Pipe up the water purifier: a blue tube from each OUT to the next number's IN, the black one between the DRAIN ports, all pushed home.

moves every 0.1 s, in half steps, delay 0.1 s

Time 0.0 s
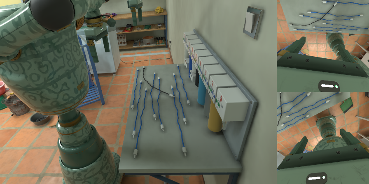C532 R453565438500600501475501403110e449508365 L495551521501600500476500403110e444511571

hold
B502504503
B505514509
B510528518
L505504509 B514540526
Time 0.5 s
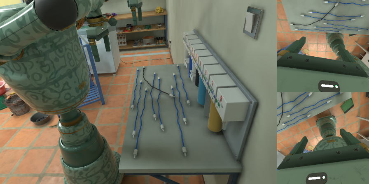C532 R454564439500600501476501403110e451508368 L495550523501600500477500403110e444511573

L504504512 B518549533
R501500504 B519554536
B519554536
B517549533
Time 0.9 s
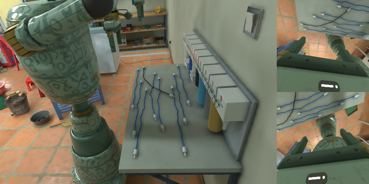C532 R467565465500600501485501401110e470508392 L500551552501600500486500401110e444511596

B515542528
B511530520
B506517511
hold
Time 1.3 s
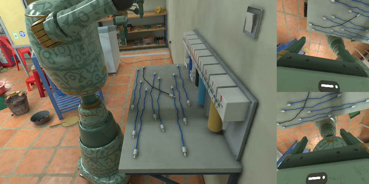C532 R476565490500600500494500400110e485508416 L501551580501600499494499400110e442511617

hold
hold
hold
hold
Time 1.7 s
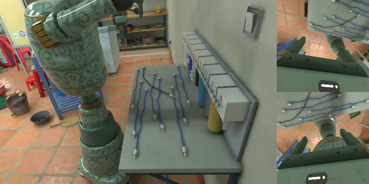C532 R476565489500600501494501400110e486508417 L500550579501600500495500400110e441511618

hold
hold
hold
hold
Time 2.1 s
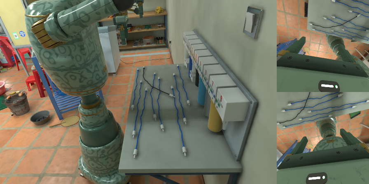C532 R476565489500600501494501400110e486508417 L501551579501600500495500400110e441511618

hold
hold
L500500497
L505502496497500497500
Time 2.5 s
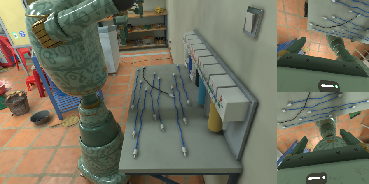C532 R476565489500600501494501400110e486508417 L501551579501600500495500400110e441511618

L509504495498500494500
L513506494497500493500
L518506491495498491500
L524506488496498488500
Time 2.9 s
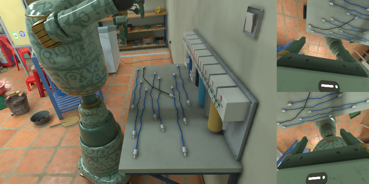C532 R476565489500600501494501400110e486508417 L503552578505600498495498400110e442512618

L528508487493500485500e498504501
L534510488492502481500e497506503
L541508487492502478500e501508502
L546506483491502476500e500510503
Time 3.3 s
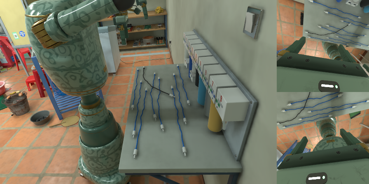C532 R476564489500600501494501400110e486508417 L510554575517598493494494400110e442513619

L550504482490504472500e500512503
L556500483492506468500
L561496484493510462500
L565490481493512459500
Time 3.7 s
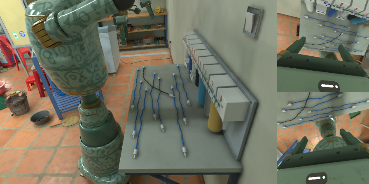C532 R476564489500600501494501400110e486508417 L520554572533593487490490401110e442515619

L567482481495514455500
L569474480495516450500
L565468478497520446500
L559458475500522443500
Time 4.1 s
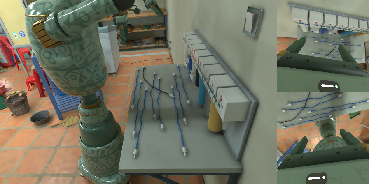C532 R476565489500600501494501400110e486508417 L534551568559578479477491403110e442518620

L554448472503526441500
L544442469506530438500
L535436467513534433500
L521434462520536427500
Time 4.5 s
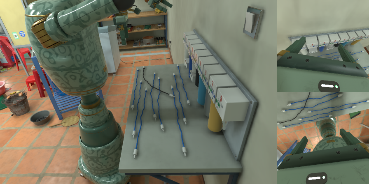C532 R476565489500600501494501400110e486508417 L547539562582545465456511411110e442522620

L506438459531538424500e490510503
L492448455540538426500
L477460449546540427500
L463478445549542430500
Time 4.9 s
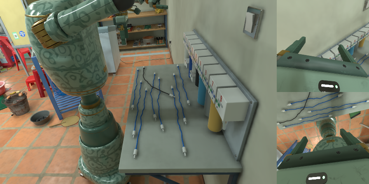C532 R476565489500600501494501400110e486508417 L548527553585510448452557433110e441524621

L448492442551544430500
L434506438553548432500
L424524435555552435500
L417538433558554435500e507504499
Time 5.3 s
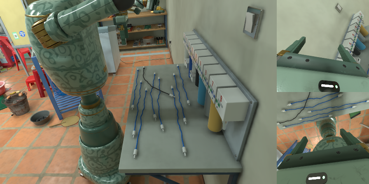C532 R476565489500600501494501400110e486508417 L538526542568496427473591470110e440526621

L417550436561554435500e513504500
L417564442562558434500e519496495
L417574454564560436500
L422584471562560440500
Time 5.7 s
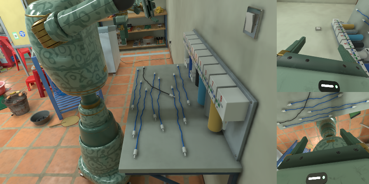C532 R476564489500600501494501400110e486508417 L518539527530513406525595521110e442526621

L430590487563560444500
L441594507561560448500
L450596525562560452500
L462592541562558455500
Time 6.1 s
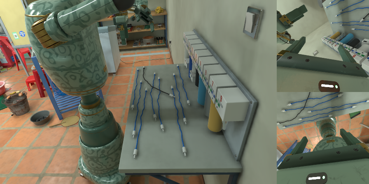C532 R476565489500600501494501400110e486508417 L506556525505544411566565536110e447524619

L473586555560556459500
L485578567559554465500e521488488
L495566573557552469500e521490488
L505552576557548472500e520490489
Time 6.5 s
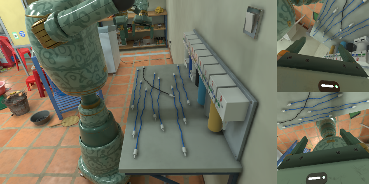C532 R476565489500600501494501400110e486508417 L500575537492579439594527523110e450521617

L512542578555544476500e518490491
L517530579554540477500e518486488
L523520576552536481500e517486489
L528510573549532484500e517488489
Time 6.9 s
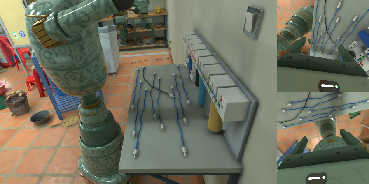C532 R476565489500600501494501400110e486508417 L502585555496598482600503494110e453519615

L529502567544528485500e514494491
L528494563543524486500e511492494
L527488555538520487500e511488491
L526484548535518489500e512490490
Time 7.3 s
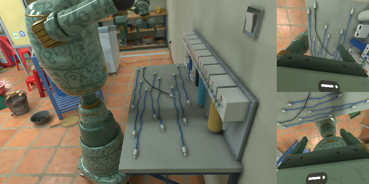C532 R476565489500600501494501400110e486508417 L508585570506599513597498475110e456518614

L526482541532516489500e509492492
L523482535528514490500e508494494
L520482530525512493500e508492494
L516482526521508494500e508496494
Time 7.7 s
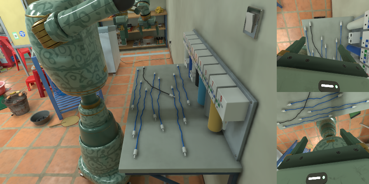C532 R476565489500600501494501400110e486508417 L513582578515593534593498463110e458516612

L514484520518506493500e506498495
L510488515515506496500e505498496
L509490511510504497500
L505494506506502498500
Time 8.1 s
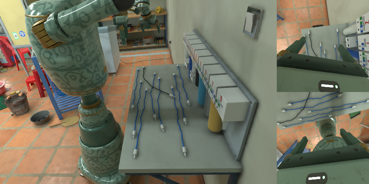C532 R476565489500600501494501400110e486508417 L516579582520588543591500459110e459515611

hold
L500498500
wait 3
R500502500 L500502500
R500510500e500502500 L500510500e501514502
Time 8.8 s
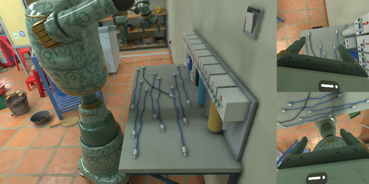C532 R476565489500600501494501400110e486508417 L517579583521587545591500458110e459515611

R500522500e500508500 L500522500e503528503
R500532500e503520500 L498534501e503538503
R500542500e506528501 L498542501e504542502
R499544498e506530501 L499544498e506542501
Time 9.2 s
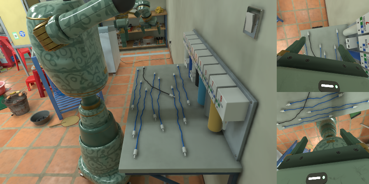C532 R476569489500600501494501400110e486510417 L517583583521587545591500458110e459520612

R499542498e506532501 L499542498e507544502
R500536500e506532501 L499536498501500502500e504542502
R500538500e508536501 L500538500e505544503
R500534500e508534501 L500536500e503542503
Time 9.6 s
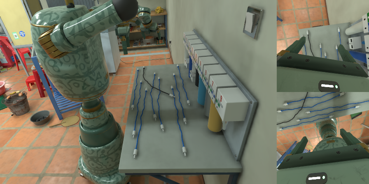C532 R476578489500600501494501400110e487517418 L517592583521587545591500458110e461529612

R500540500e508536501 L500540500e504546505
R499542498e510540502 L500542500e504548505
R499544498e511542501 L500544500e504550505
R500542500501500502500e513544503 L500544500e502552506
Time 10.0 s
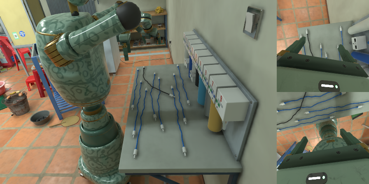C532 R476586489500600501494501400110e489525418 L517600583520587546591501458110e462539613

R498542501e513540503 L499542498e504550505
R497536500e509532505 L497536500e501542504
R499536498e510532502 L498534501e501540504
R500540500e512540506 L497542500e502548506
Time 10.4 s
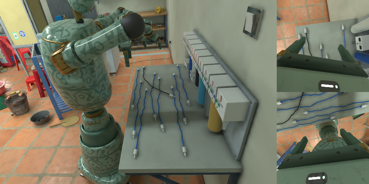C532 R477596489500600501494501400110e492533418 L517610583520587546591501458110e463549614

R500542500e514542504 L499544498e507554505
R500542500e514540504 L500540500e505550506
R497536500e513536503 L500534500e504544505
R497534500e512534506 L499534498e505546506
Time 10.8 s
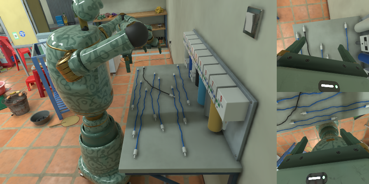C532 R477605489499600501494501400110e494542419 L517619583520587546591501458110e463560615

R499536498e511532507 L499534498e505548506
R499530498e509530505 L498530501e501546507
R497518500499500498500e508522504 L498518501499500498500e498538507
Re502508506 Le495522504
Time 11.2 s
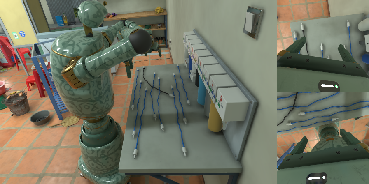C532 R476613489499600501494501400110e497549420 L517627583520587546591501458110e464570616

hold
hold
hold
R500502500
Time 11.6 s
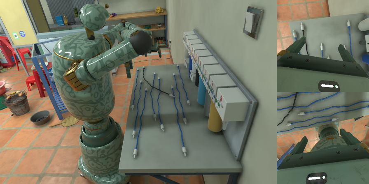C532 R476613489500600500494500400110e497550420 L517627583521587545591500458110e464572617

R500502500500500500487
R508506501500504497500
R521516501501508494462
R545530502500516490500
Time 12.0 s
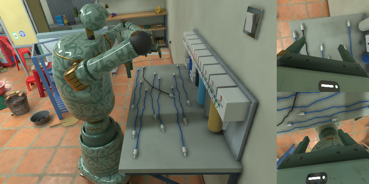C532 R477614489501600500493500400097e497550421 L517627583521587545591500458110e464572617

R568544504497524484465
R582554506496528480500
R588558506495532478492
R591558504492532478500
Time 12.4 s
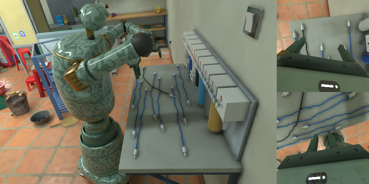C532 R490623490511599498478500403032e498552422 L517627583521587545591500458110e464572617

R592558503491532476500
R592558503491532476500
R589558502490532478500
R589558502489532480500
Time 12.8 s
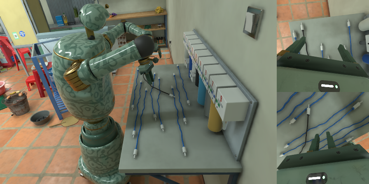C532 R509635491524596487455500411024e500557430 L517627583521587545591500458110e464572617

R589556502488532479500
R585554503486530480500
R578548504489528483500
R558536502491520486500e497552541
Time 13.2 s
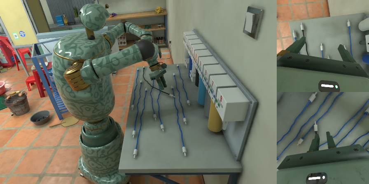C532 R526646491531591474437499422024e500566443 L517627583521587545591500458110e464572617

R537522501494514489500e499546521 L499498498
R517510499
hold
R501498502
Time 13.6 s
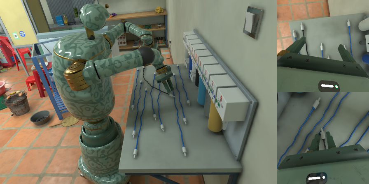C532 R537653492534587464427500432024e500574449 L517627583521587545591500458110e464572617

R498498501500500500500
hold
R500502500
R498512501
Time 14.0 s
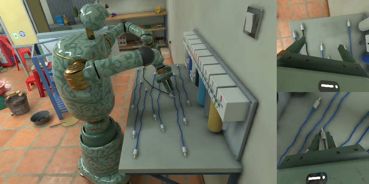C532 R537653492534587464427500432024e500574449 L517627583521587545591500458110e464572617

R497522503
R497530503
R497534503e501534504
R497532503e500536500
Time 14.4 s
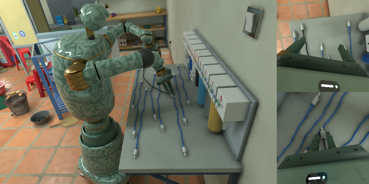C532 R537659492534587464427500432024e499577450 L517627583521587545591500458110e464572617

R498524501e500530500
R500514500
hold
hold
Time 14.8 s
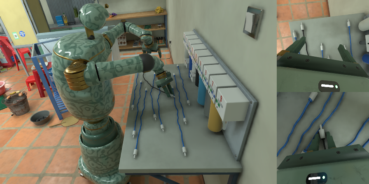C532 R537663493534587464427500432024e499583450 L517627583521587545591500458110e464572617

R499502498500500500476
hold
hold
R499502498
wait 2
R499490498500502500500
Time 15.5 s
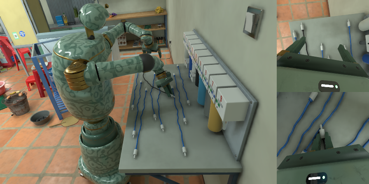C532 R537663493534587464427500432014e499583450 L517627583521587545591500458110e464572617

R493474498500506500500
R479454494500514500500
R461446487500522500500
R445456480498532501500
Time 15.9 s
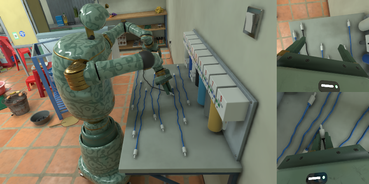C532 R535658492532587462424501435014e500579450 L517627583521587545591500458110e464572617

R433472475498538501500
R429486473498540501500
R429490470500540500500
R430494467500540500500
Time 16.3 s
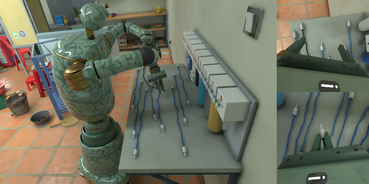C532 R522651487522587455410500457014e500574447 L517627583521587545591500458110e464572617

R429496463498540501500e509510464
R429498454500540503500
R432502445500538503500
R441506424500534500500
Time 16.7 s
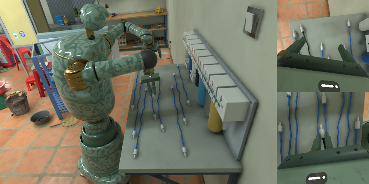C532 R507650480508587451401500484014e502575440 L517627583521587545591500458110e464572617

R453510407500528500500
R469516404498518501500
R483522416498510501500
R492534439
